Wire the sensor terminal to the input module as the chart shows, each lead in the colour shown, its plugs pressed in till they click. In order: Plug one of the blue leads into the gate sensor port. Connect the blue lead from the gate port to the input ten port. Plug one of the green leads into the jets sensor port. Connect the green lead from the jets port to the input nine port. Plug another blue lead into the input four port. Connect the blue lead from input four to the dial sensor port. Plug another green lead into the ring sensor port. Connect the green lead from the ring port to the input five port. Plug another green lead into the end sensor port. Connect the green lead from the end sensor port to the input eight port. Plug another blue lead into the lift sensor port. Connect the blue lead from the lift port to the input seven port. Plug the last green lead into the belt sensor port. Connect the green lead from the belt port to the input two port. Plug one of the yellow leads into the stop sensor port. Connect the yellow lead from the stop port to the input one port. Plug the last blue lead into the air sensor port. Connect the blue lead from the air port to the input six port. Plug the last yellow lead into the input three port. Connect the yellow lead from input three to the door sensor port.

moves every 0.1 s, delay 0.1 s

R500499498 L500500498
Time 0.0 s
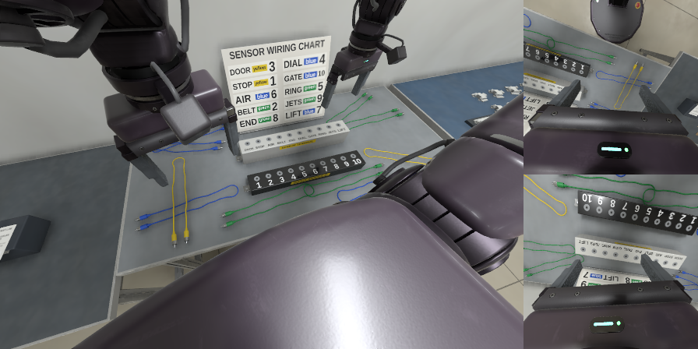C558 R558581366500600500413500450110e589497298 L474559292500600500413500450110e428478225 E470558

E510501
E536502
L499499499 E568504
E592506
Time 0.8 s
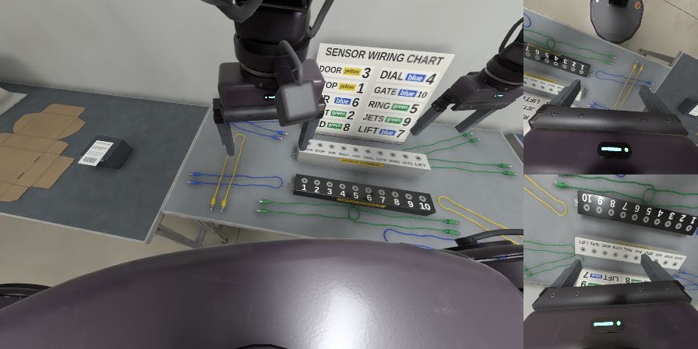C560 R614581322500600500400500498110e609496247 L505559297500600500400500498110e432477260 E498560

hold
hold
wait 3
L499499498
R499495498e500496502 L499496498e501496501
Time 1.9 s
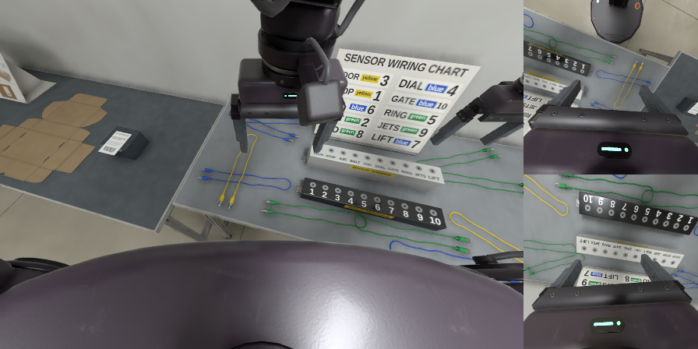C560 R617580318500600500400500501110e609495244 L507558297500600500400500501110e433476262 E500560

R499475499e499479502 L499475499e502479499
R499479498e500480502 L499479499e502480501
R499480498e500480502 L499481499e502480502
R499478499e499479502 L499479499e502480501
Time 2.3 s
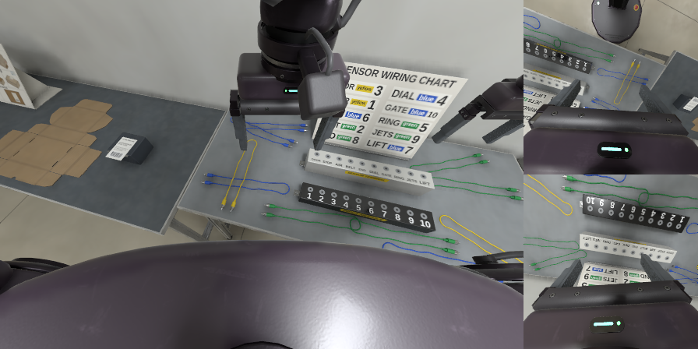C560 R617579318500600500400500501110e609495244 L507557297500600500400500501110e433476262 E500560

R499478499e499480502 L498479499e502480500
R499479499e500481502 L498480498e502480500
R499480499e501481503 L499481498e502480502
R499480498e500480502 L499480499e502480502
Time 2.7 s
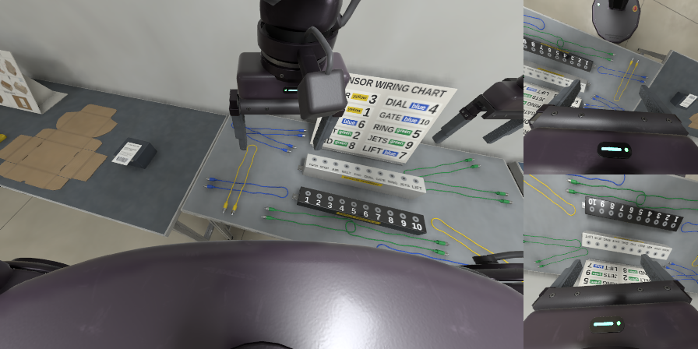C560 R617579318500600500400500501110e608495244 L507557297500600500400500501110e433477261 E500560

R499480498e500480502 L499480499e502480501
R498480499e500481502 L499480499e502480501
R498483499e501482503 L498484498e502481503
R499489499e502486503 L498490498e501485505
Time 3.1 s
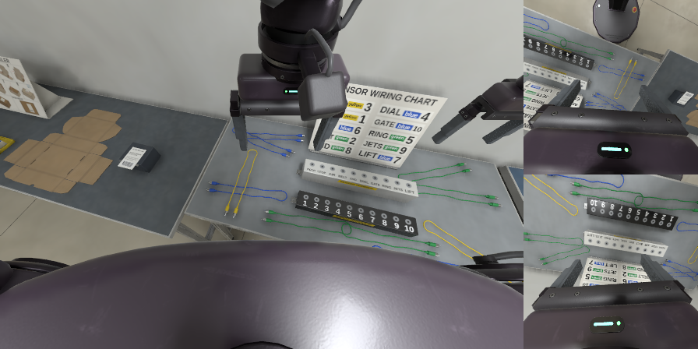C560 R617579318500600500400500501110e609496244 L507557297500600500400500501110e433477262 E500560

hold
L499499499
hold
hold
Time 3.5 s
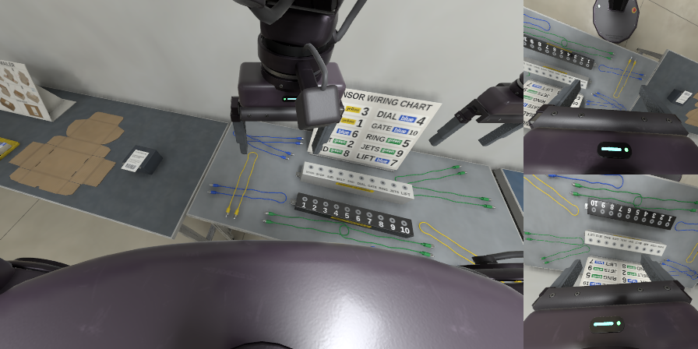C560 R617581318500600500400500501110e609496244 L507559297500600500400500501110e433477263 E500560

R498498498
hold
L499499498
L501500498500500499500
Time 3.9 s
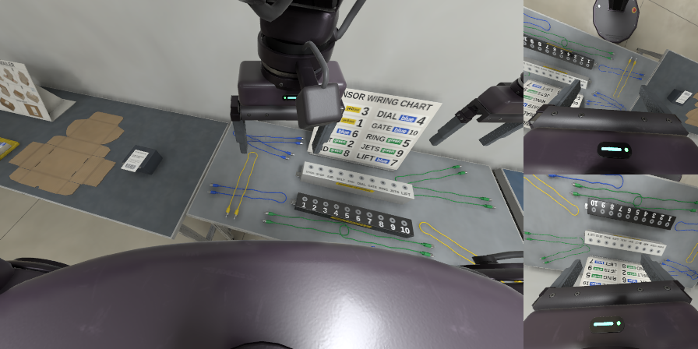C560 R617581318500600500400500501110e609496244 L507559297500600500400500501110e433477263 E500560

L502501497499499498500
L503501496498499498500
L505501494497499497500
L507501493497499497500
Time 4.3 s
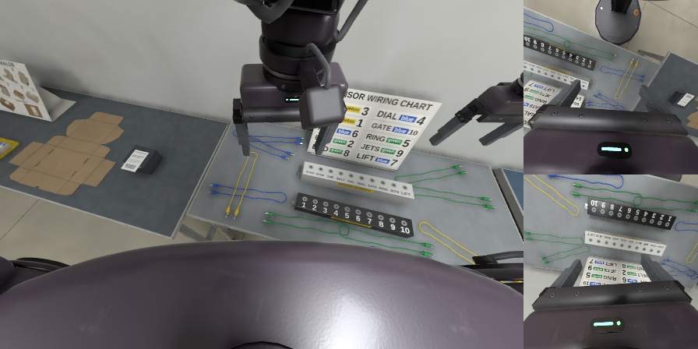C560 R617581318500600500400500501110e609496244 L508559296502600498400502500110e432478264 E500560

L508501492496498496500e498507516
L510501491496498495500e496510520
L511501491495498494500e496511520
L511501491494497494500e496511520
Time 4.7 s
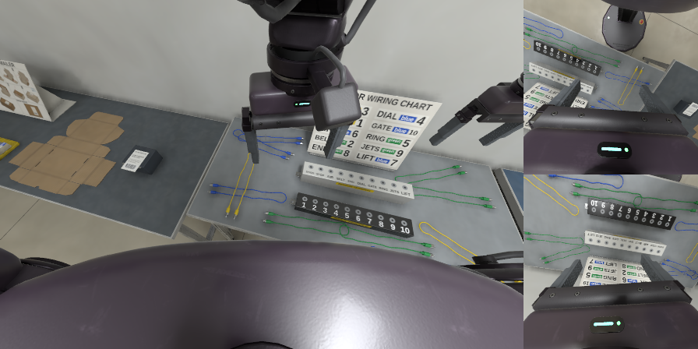C560 R617581318500600500400500501110e609496244 L513560293508599493400507497110e430481271 E500560

L512499490493496494500e495513521
L513498489492496493500e494516522
L514496488492495492500e493518524
L514494489491494491500e492520524
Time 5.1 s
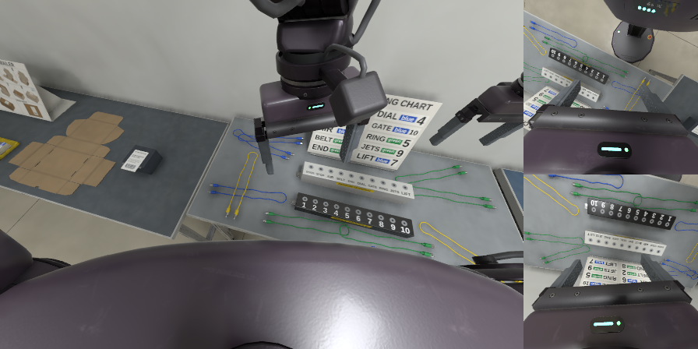C560 R617581318500600500400500501110e609496244 L520560289519596481402518489110e427488282 E500560

L514493490490493491500e491522524
L513491491489492491500e492525524
L513489492488492491500e491528524
L512487494487491491500e490531523
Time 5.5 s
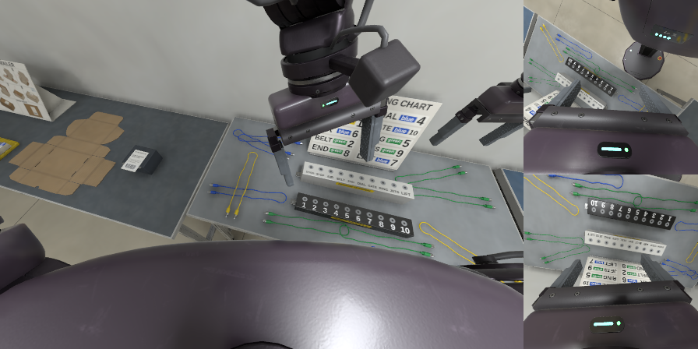C560 R617581318500600500400500501110e609496244 L526556285535589470407527474110e422499292 E500560

L511485497486489490500e489534522
L510483500485488490500e488535520
L507482503484488491500e489537518
L505481507482487491500e488540515
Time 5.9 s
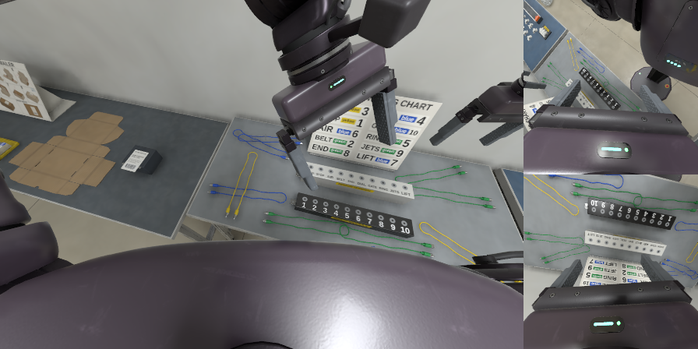C560 R617581318500600500400500501110e609496243 L532550285552575459418532453110e417515301 E500560

L503481512481486491500e487541512
L500481517481485492500e487542510
L497483521480484492500e486545507
L494485524478484493500e487546504
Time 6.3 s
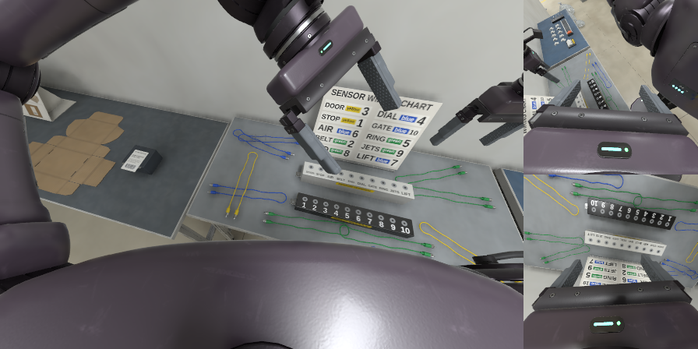C560 R617581318500600500400500501110e609496243 L533542290568557454432525431110e412529304 E500560

L490488529477483493500e487546498
L487491533477482494500e486544496
L483495536476482494500e486544491
L480500538475483495500e487542488
